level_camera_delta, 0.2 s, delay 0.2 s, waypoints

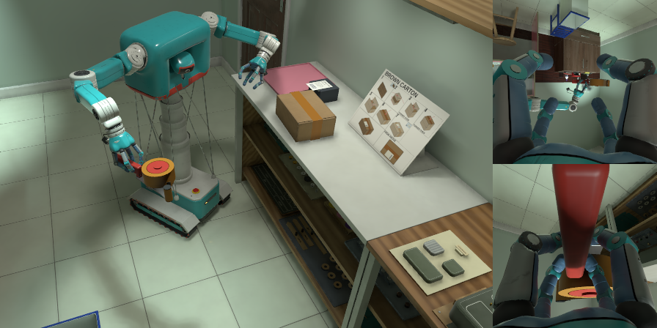R -370 934 1170, 34 91 -25, 93 -30 20, 26, tips 0 -19 123, 20 0 123, 0 21 123, -21 0 122. L 27 930 1811, -49 57 -65, 81 58 -10, 66, tips 0 40 123, 40 0 123, 0 -39 124, -40 0 123. Base. Camera 1112, 1 61 79, 100 -2 0

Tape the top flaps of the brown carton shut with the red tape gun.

R502498500500500499485t502531478i457503461m506457461r539502468 L500500499500500500501t500500501i500500500m500499500r499500500 B478510391
